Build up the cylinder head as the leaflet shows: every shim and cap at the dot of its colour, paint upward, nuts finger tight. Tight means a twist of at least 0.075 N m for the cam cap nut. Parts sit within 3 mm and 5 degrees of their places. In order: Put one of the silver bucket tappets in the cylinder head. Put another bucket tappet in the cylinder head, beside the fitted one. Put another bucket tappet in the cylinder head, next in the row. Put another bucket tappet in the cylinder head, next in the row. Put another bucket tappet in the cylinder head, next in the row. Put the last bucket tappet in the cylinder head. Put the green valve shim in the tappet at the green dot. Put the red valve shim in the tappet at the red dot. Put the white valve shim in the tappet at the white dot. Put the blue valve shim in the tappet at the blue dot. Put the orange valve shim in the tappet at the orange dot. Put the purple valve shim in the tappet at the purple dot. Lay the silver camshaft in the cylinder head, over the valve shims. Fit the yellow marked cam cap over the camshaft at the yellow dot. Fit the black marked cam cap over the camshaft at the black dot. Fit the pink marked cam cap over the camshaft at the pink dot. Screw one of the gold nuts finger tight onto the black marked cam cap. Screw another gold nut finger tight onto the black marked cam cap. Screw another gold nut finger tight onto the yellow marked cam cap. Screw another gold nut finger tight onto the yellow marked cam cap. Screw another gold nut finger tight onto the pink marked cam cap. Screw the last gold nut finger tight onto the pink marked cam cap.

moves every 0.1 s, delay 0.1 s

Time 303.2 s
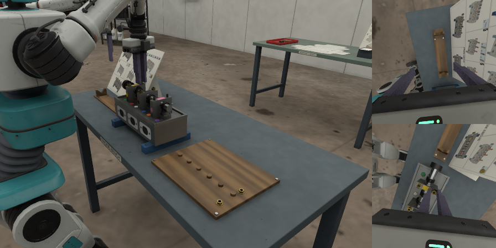C526 R456586524500600500550500587019e468494454 L399577570500600500581500559128e326525560

R501501500500444500500
R501500500500443501500
R500500500500443501500e510509498
R500500500501443500500
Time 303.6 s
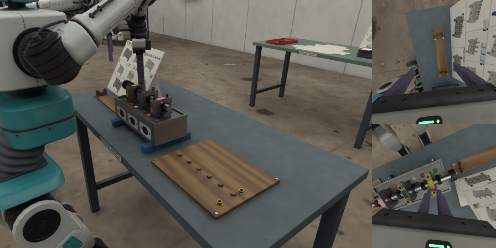C526 R457586524499600500467500594019e474499453 L399577570500600500581500559128e326524560

R499500500501443500500
R500500500500443500500
R500500500500443500500
R500500500500443500500
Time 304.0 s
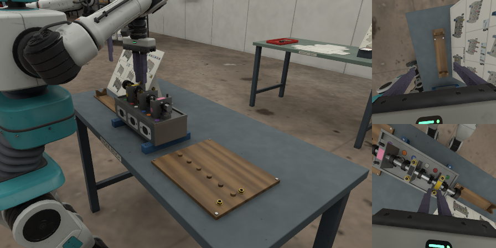C526 R456586524500600500411500546019e477503453 L399577570500600500581500559128e326524560

R500501500500443500500
R500500500500443500500e504508501
R500500500500443500500
R500500500500443500500
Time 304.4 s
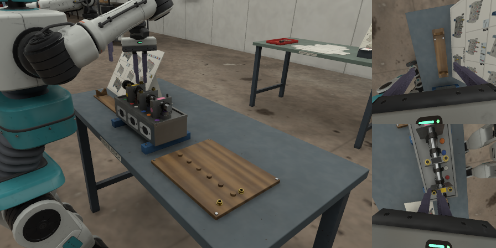C526 R456586524500600500408500461019e479507453 L399577570500600500581500559128e326524560

R500501500499443500500
R500500500499443500500
R500500500500442501500
R500500500500442501500e502506501
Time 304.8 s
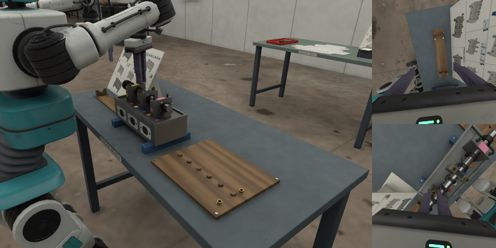C526 R456586524500600500481500402019e482513453 L399577570500600500581500559128e326524560

R500500500500443500500
R500500500500443500500
R500500500500443500500
R500500500500443500500
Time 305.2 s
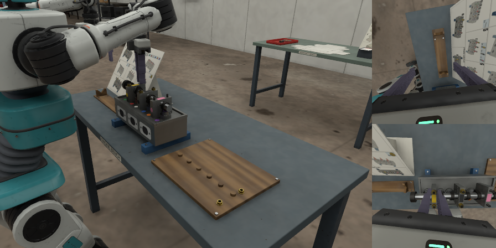C526 R457586524500600500563500422019e483516453 L399577570500600500581500559128e326525560

R499500500500443500500
R500500500500447500481
R500500500500467500500
R501501500500488499500
